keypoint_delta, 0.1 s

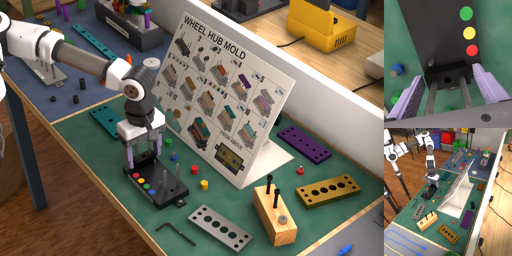R -123 939 1020, 0 100 -1, -80 0 -60, 71. Base. Camera 1861, 0 64 77, 100 0 0

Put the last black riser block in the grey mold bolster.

R500479500526500518475500483
